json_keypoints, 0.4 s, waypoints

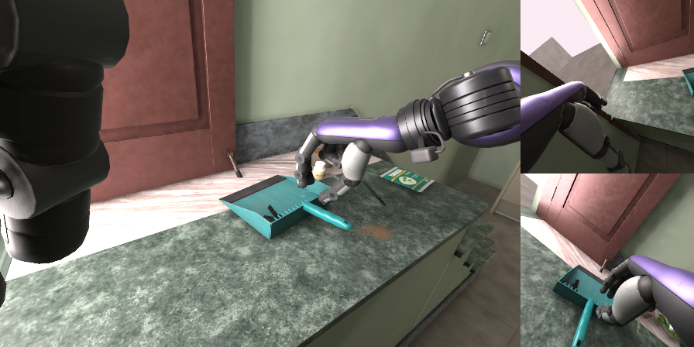R 734 -580 89, 26 -16 -95, 77 -57 30, 36, tips 26 51 218, 42 113 219, 11 113 219, -18 72 114, -38 68 104. L 752 -78 344, 0 0 -100, -100 0 0, 168, tips 26 19 216, 37 -182 218, 7 -183 219, -22 -184 213, -49 -181 180. Camera 761 -37 397, 19 -86 -47, -97 -23 3
{"right": {"points": [702.6, -561.0, 203.7, 712.6, -564.1, 80.9, 755.1, -595.6, 97.8], "thumb": [25.8, 51.1, 217.9], "index": [41.9, 112.8, 219.4], "middle": [10.8, 113.0, 219.0], "ring": [-17.6, 71.7, 113.6], "little": [-37.5, 68.2, 103.9]}, "left": {"points": [752.3, -78.1, 463.8, 658.3, -78.1, 343.9, 846.3, -77.9, 343.8], "thumb": [26.4, 18.5, 216.2], "index": [36.8, -182.5, 218.3], "middle": [7.0, -183.0, 219.2], "ring": [-21.9, -183.9, 212.8], "little": [-49.0, -180.9, 179.9]}}

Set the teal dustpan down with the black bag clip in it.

{"right": {"points": [701.6, -560.3, 283.3, 699.7, -554.3, 155.3, 768.2, -605.2, 183.4], "thumb": [25.8, 34.6, 217.9], "index": [41.9, 130.2, 219.4], "middle": [10.8, 130.4, 219.0], "ring": [-17.6, 70.7, 115.7], "little": [-36.9, 68.3, 104.0]}, "left": {"points": [752.3, -77.6, 464.1, 658.6, -77.7, 343.9, 846.6, -77.3, 344.4]}}
